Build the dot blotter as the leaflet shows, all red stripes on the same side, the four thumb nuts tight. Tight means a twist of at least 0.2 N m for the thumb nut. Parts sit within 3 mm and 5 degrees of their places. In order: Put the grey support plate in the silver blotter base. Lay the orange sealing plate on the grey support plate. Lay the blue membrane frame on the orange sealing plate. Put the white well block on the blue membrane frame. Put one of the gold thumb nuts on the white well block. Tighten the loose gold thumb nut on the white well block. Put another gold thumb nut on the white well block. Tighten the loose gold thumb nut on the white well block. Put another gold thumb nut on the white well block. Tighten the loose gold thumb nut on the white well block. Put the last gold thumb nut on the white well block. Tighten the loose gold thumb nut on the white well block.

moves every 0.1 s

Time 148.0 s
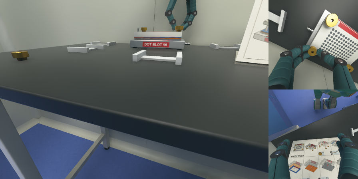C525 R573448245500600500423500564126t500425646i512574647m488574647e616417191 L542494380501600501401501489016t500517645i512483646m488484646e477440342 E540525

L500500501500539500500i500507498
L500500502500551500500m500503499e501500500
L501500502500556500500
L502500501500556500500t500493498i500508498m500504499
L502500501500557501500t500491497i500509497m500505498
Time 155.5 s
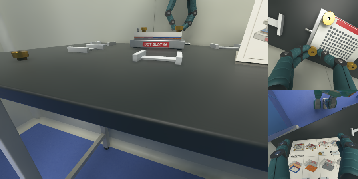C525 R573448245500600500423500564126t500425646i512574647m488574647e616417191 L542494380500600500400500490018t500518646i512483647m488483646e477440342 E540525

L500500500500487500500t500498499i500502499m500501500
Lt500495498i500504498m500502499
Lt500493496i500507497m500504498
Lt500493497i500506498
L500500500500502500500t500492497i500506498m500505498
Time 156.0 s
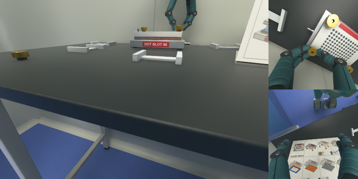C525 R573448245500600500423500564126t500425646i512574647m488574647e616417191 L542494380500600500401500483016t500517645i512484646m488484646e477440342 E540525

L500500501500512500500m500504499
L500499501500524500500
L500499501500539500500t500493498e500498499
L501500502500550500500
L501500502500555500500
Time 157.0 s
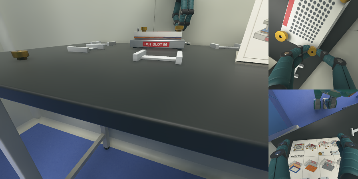C525 R573448245500600500423500564126t500425646i512574647m488574647e616417191 L543494380501600500486501599015t500516645i512483647m488484646e478442343 E540525

L502500500500557500500
L502500499500557500500
L502500499500556500500
L502500499500557500500
L501500499500557500500e501500500
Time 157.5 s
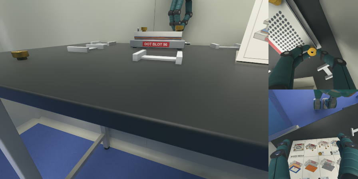C525 R573448245500600500423500564126t500425646i512574647m488574647e616417191 L543494380500600499580501561015t500516645i512483647m488484646e479444343 E540525

L501500498500553500500t500493497i500508497m500505498
L501499499500541500500t500498499i500503499m500502499
L501500499500524499500t500501500i500499500m500499500
L501500500500501499500t500502500i500498500m500498500
L500500500500480500500t500503500i500497500m500497500
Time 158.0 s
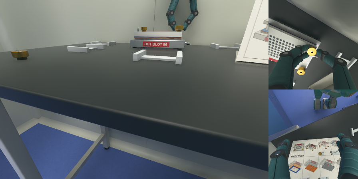C525 R573448245500600500423500564126t500425646i512574647m488574647e616417192 L544494380500600500599500513019t500517645i512481647m488482646e479444343 E540525

L500500501500461500500t500504500i500496500m500496500
L500500501500450500500
L499500502500444500500m500498500
L499500501500443500500t500502500e499495499
L499500501500444500500t500502500i500501500
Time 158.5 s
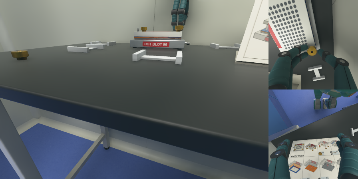C525 R573448245500600500423500564126t500425646i512574647m488574647e616417191 L543494380500600500556500583026t500521645i512477647m488479646e479443343 E540525

L499500501500444500500i500501500
L499500501500443500500
L498500500500444500500
L498500500500444500500
L498500500500444500500
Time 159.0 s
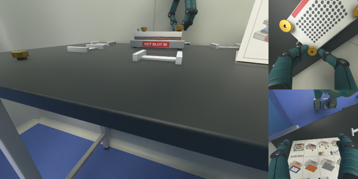C525 R573448245500600500423500564126t500425646i512574647m488574647e616417191 L543494381501600500447500585027t500523645i512478647m488479646e478442343 E540525

L499500499500444500500e499494499
L499500499500444500500t500496500i500505500m500504500
L499499499500443499500i500506500m500505500
L499500499500446500500t500496500
L499500499500459500500t500496500i500505499m500505500
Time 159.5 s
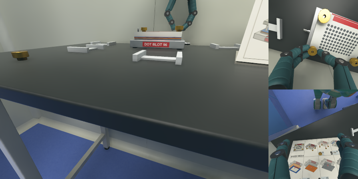C525 R573448245500600500423500564126t500425646i512574647m488574647e616417191 L542494380501600501400501507020t500519645i512482647m488482647e477440342 E540525

L500501499500475500500t500498500i500502499m500501500
L500500500500488500500t500497499i500504499m500503499
Lt500493498i500506498m500506498
Lt500491496i500508497m500508497
Lt500491496i500508497
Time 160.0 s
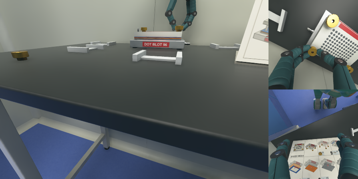C525 R573448245500600500423500564126t500425646i512574647m488574647e616417191 L542494380500600501401500484015t500517645i512485646m488484646e477440342 E540525

L499500501500502500500t500487495i500512496m500510496
L500500501500511500500t500479490i500518493m500517493
L500500501500524500500t500473486i500523490m500521491
L500500502500539500500m500521491
L500499502500551500500
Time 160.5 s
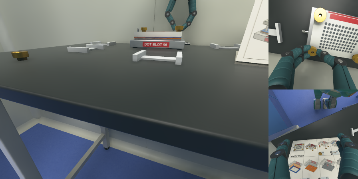C525 R573448245500600500423500564126t500425646i512574647m488574647e616417191 L542495380501600500404501527013t500516645i512486646m488486646e477441342 E540525

L501499502500556500500
L501500502500557500500
L502499502500557500500
L502499501501557500500e503500500
L502499501501557500500
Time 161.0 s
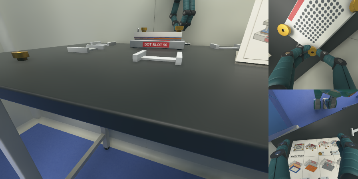C525 R573449245500600500423500564126t500425646i512574647m488574647e616417191 L543495380501600500466501594013t500515644i512485646m488486646e478442343 E540525

L503499501500556500500
L503499500500557500500
L503499500500557500500
L502499499500557500500
L502499499500558499500
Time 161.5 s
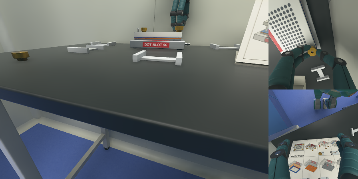C525 R573449245500600500423500564126t500425646i512574647m488574647e616417191 L543495380500600499572501570013t500515644i512485646m488485646e479444343 E540525

L502499499500557499500
L502499498500554500500
L501499498501541500500
L501499499500526499500t500480490i500518492m500516493
L501499499500513499500t500493497i500506498m500506498
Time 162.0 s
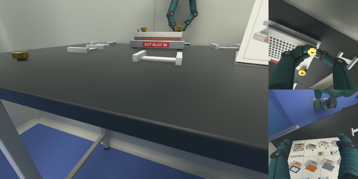C525 R573449245500600500423500564126t500425646i512574647m488574647e616417191 L543495380500600500600500503013t500515644i512485646m488485646e478445343 E540525

L501499499500504500500t500501500i500499500m500499500
Lt500502500i500498500m500498500e502496499
Lt500503500i500497500m500497500
Lt500504500i500497500m500497500
L500500500t500503500m500497500
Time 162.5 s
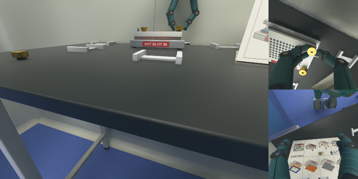C525 R573448245500600500423500564126t500425646i512574647m488574647e616417191 L544494379500600500600500501021t500519645i512481647m488481647e479444343 E540525

Li500498500
Li500499499
hold
L500501500500498500500
L500500500500488500500
L500500501500476500500
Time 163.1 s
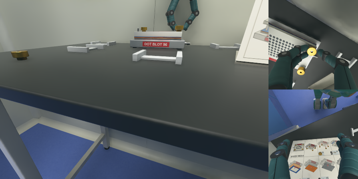C525 R573448245500600500423500564126t500425646i512574647m488574647e616417191 L544494380500600500600500509025t500520645i512479646m488479647e479444343 E540525

L500500501500461500500
L500500501500450500500
L499500501500445500500
L499500501500444500500t500501501
L499500501500444500500t500502501m500499500
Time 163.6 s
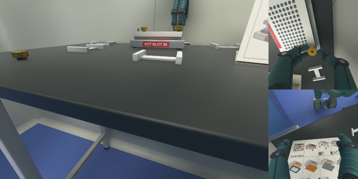C525 R573448245500600500423500564126t500425646i512574647m488574647e616417191 L543494380500600500556500583025t500521645i512479646m488479647e479444343 E540525

L499500501500443500500
L499500501500444500500i500499500e499495499
L499500501500444500500t500501500
L499499500500444499500
L498500500500443500500
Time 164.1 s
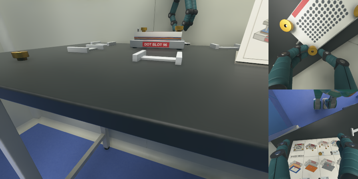C525 R573449245500600500423500564126t500425646i512574647m488574647e616417191 L543495380501600500455501589027t500523646i512478646m488478647e478442343 E540525

L498500500500444500500
L499500499500444500500t500495500i500503500m500504500
L499500498500444500500i500504500m500505500
L499500498500446500500t500495500m500505500e499492498
L499500499500459500500t500495500i500504500m500505500
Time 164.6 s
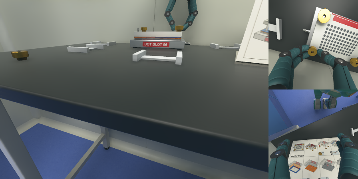C525 R573448245500600500423500564126t500425646i512574647m488574647e616417191 L542494380500600501400501499019t500518646i512481646m488482647e477440342 E540525

L500500500500474500500i500504500m500504500
L500500500500488500500t500495498i500503499m500504498
Lt500485493i500510496m500512495
Lt500476487i500517493m500518492
Lt500478489m500517493
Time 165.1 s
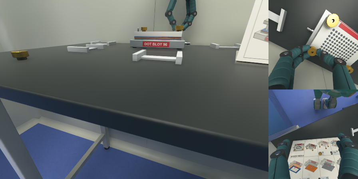C525 R573448245500600500423500564126t500425646i512574647m488574647e616417191 L542495380500600501401500483014t500515645i512483646m488485646e477439342 E540525

L500499500500501500500
L501499501500509500500t500481492i500514495m500515495
L501499501500521500500t500481491m500515494
L501499501500538500500t500480490i500516494m500515494
L501499501500552500500t500476488i500518493m500517492
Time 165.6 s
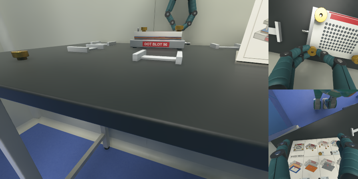C525 R573448245500600500423500564126t500425646i512574647m488574647e616417191 L542495380501600500401500515014t500515645i512484646m488486646e477440342 E540525

L501499501500558500500t500479490i500516494m500515494
L502499501500559500500t500477488i500517493m500517493
L502499501500560500500t500474486i500520491m500520491
L502499501500561500500t500473485i500521491
L502499500500560500500
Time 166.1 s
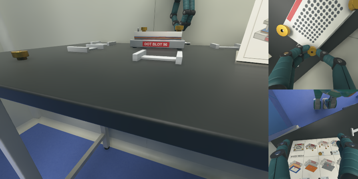C525 R573448245500600500423500564126t500425646i512574647m488574647e616417191 L543495381501600500468501595013t500515645i512484646m488486646e478442343 E540525

L502499500500558500500m500521491
L502499500500545500500t500476487i500519492m500519492
L501499499501532500500t500482491i500515494m500514494
L501499499501525500500t500479490i500517493m500516493
L501499500500523500500t500476488i500520492m500519492
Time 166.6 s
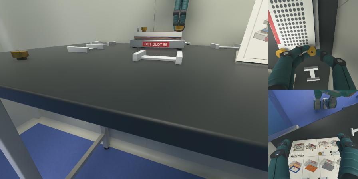C525 R573448245500600500423500564126t500425646i512574647m488574647e616417191 L543495380500600500543500590013t500515645i512483646m488486646e478444343 E540525

L501499500500517500500t500474486i500522491m500521491
L500499500500511500500i500523490
L500499500500509500500m500520491
L500500500500498500500
hold
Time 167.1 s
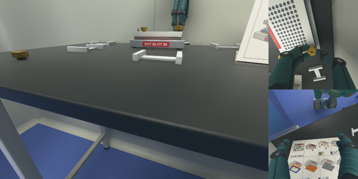C525 R573448245500600500423500564126t500425646i512574647m488574647e616417191 L543495380500600499556500583013t500514644i512483646m488486646e479444343 E540525

hold
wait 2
L500500500500499500500t500481491i500517493m500514494
L500499500500497500500t500494498i500505499m500504499
Lt500501500i500499500m500499500
Lt500502500i500498500m500498500
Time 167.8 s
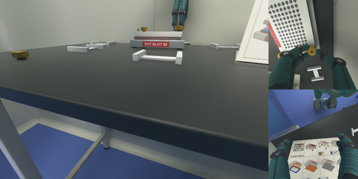C525 R573448245500600500423500564126t500425646i512574647m488574647e616417191 L543494380500600499553500585015t500515645i512482646m488485647e479444343 E540525

Lt500503500i500497500m500497500
Lt500504500i500496500m500495500
L500498500500502500500t500511500i500490500m500489500
L500494500500503500500m500490500
L499488499i500496500m500493500
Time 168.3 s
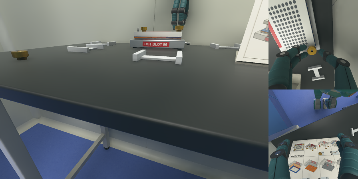C525 R573448245500600500423500564126t500425646i512574647m488574647e616417191 L543493380500600499555500583034t500525645i512473647m488475647e479444343 E540525

L498483497500501500500
L493479491
L487478484
L481481478501500500500
L478486475
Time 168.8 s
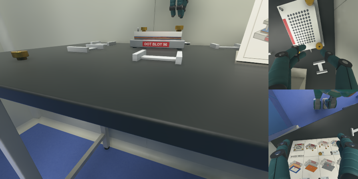C525 R573448245500600500423500564126t500425646i512574647m488574647e616417191 L538483374500600500556500583039t500528645i512472647m488472647e471438343 E540525

L481493479
L487497485
L494499492
hold
L500500500
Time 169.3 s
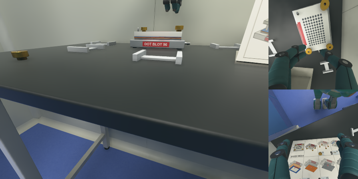C525 R573448245500600500423500564126t500425646i512574647m488574647e616417191 L532481367500600500556500583039t500528645i512472647m488472647e462437344 E540525

hold
B500499501
B502496509
B506489524
B511481541
B515475553
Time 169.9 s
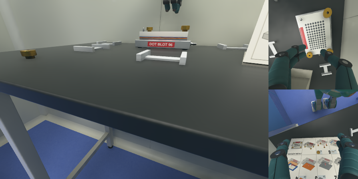C525 R574448247500600500422500563126t500425646i512574647m488574647e618417194 L531481367500600500554500584039t500528645i512472647m488472647e461437343 E540525

B517471561
B518470565
B517471563
B515475554
B511481542
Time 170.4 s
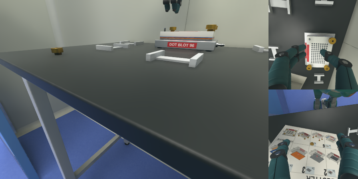C526 R574449244500600500424500565126t500425646i512574647m488574647e618418192 L534481366500600500557500582039t500528645i512472647m488472647e462438343 E540525

B507488527
B503495511
hold
hold
hold
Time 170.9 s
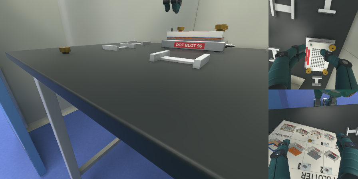C524 R576447247500600500424500565126t500425646i512574647m488574647e619416192 L537480368500600500557500582039t500528645i512472647m488472647e466436346 E540525

hold
L499500499
L493501497
L485503494
L473506489
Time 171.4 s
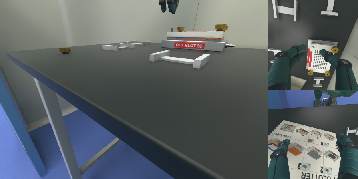C524 R577447247500600500424500565126t500425646i512574647m488574647e619416192 L532481366500600500557500582039t500528645i512472647m488472647e463436346 E540525

L461508483500499500500
L449510478
L443511475
L440512473
L439513473499499501500
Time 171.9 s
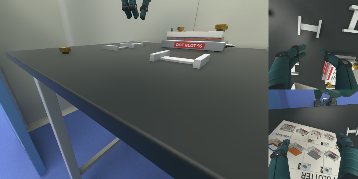C524 R577447247500600500424500565126t500425646i512574647m488574647e619416192 L507486355501600501556499583039t500528645i512472647m488472647e433438341 E540525

L439513473
L441512473499499500500
L440512473
L441512474499499501500e447509452
L447511476
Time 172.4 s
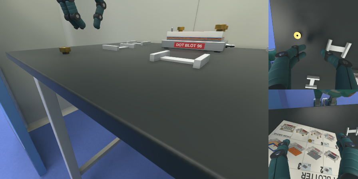C524 R576447246500600500424500565126t500425646i512574647m488574647e619416192 L471493340500600501554499584039t500528645i512472647m488472647e402441319 E540525

L456509480
L467507485
L479504491
L491502496
hold
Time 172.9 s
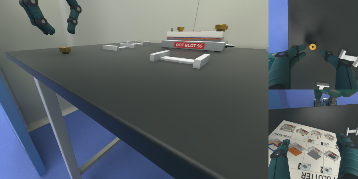C524 R577447247500600500424500565126t500425646i512574647m488574647e619416192 L459495334500600500554500584039t500528645i512472647m488472647e391444303 E540525

hold
hold
L500504500t500497500i500504500m500504500
L501509500t500498500i500502500m500502500
L502515499t500495499i500505499m500505499e500502501
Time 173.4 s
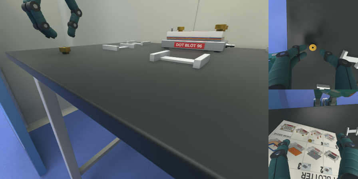C524 R577447247500600500424500565126t500425646i512574647m488574647e619416192 L459498334500600500554500584035t500526645i512475647m488475647e391444303 E540525

L503519499t500500501i500501500m500501500e500502502
L502519499t500496499i500504499m500504499
L501516499t500499501i500501501m500501501
L500510500t500497500i500503500m500503500
L500505500t500501500i500499500m500499500
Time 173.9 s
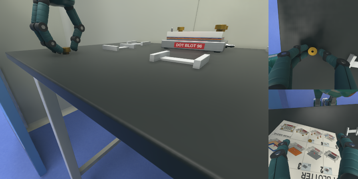C524 R576447247500600500424500565126t500425646i512574647m488574647e619416192 L460506334500600500554500584028t500523645i512478647m488478647e391444304 E540525

L500502500t500501500m500499500
Li500499500m500499500
Lt500497500i500504500m500504500
Lt500491500i500509500
Lt500496500i500504500m500505500
Lt500496500i500504500m500505500
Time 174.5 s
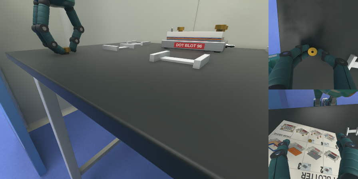C524 R576447247500600500424500565126t500425646i512574647m488574647e619416192 L460507334500600500554500584021t500519645i512482646m488480646e391444304 E540525

Lt500501500i500499500m500505500
Li500501500m500502500
Lt500496499i500503499m500502499
Lt500491497i500506498m500504498
Lt500493498i500504499m500502499
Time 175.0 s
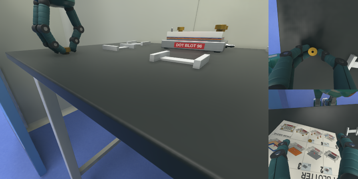C524 R576447247500600500424500565126t500425646i512574647m488574647e619416192 L460507334500600500554500584018t500518645i512482646m488483646e391444304 E540525

Lt500494498i500505499m500503499
Lt500494498m500504499
Lt500493498i500507498m500505499
hold
hold
L500498500
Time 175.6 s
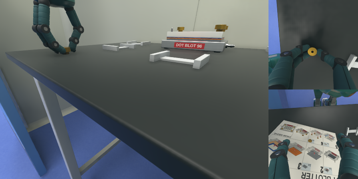C524 R576447247500600500424500565126t500425646i512574647m488574647e619416192 L460507334500600500554500584017t500517645i512483647m488484647e391444304 E540525

L500494500500499500500
L501489501500498500500
L504484502500496500500
L512480505500489500500
L520478510500482500500
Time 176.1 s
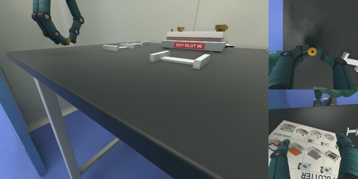C524 R576447246500600500424500565126t500425646i512574647m488574647e619416192 L462500335500600500547500588017t500517645i512483647m488484647e393443306 E540525

L532478516500473500500
L543479521500466500500
L550482524500462500500
L554485526501459500500t500492497i500508498m500506498
L555486527501458499500t500491496i500509497m500507497
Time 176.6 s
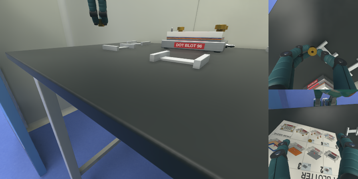C524 R576447247500600500424500565126t500425646i512574647m488574647e619416192 L485489346499600500486500599017t500517645i512483647m488484647e413439329 E540525

L556487526501458499500t500490496e554496534
L557488525500457499500i500509497m500508497e556494528
L556490525501458499500m500507498e556494522
L557496524501458500500e556496517
L557501522501458499500
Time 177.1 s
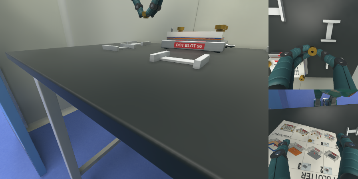C524 R576447247500600500424500565126t500425646i512574647m488574647e619416192 L516484359500600499420500560017t500517645i512483647m488484646e444437344 E540525

L549506518501463499500
L540509515501469499500
L528510511501478499500
L517508507501487499500
L508504503500494500500t500492497i500508497m500506498
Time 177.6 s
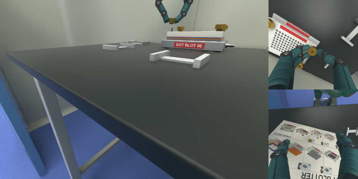C524 R576447247500600500424500565126t500425646i512574647m488574647e619416192 L536488366500600500401500513017t500517645i512483647m488484646e463438347 E540525

L502501501500498500500t500493498i500507498m500505499
hold
L499500500
Lm500505498
L499501500
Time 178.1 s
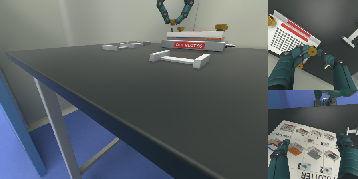C524 R576447247500600500424500565126t500425646i512574647m488574647e619416192 L536488367500600500401500512017t500517645i512483647m488484647e464438347 E540525

L500502500
L500503500
L500504500501500500500
L499505500
L499505500
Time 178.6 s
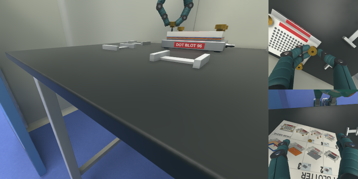C524 R577447247500600500424500565126t500425646i512574647m488574647e619416192 L536490367500600501401500512017t500517645i512483647m488484646e464439347 E540525

L500506501
L500505501
L500504500
L500503500
hold
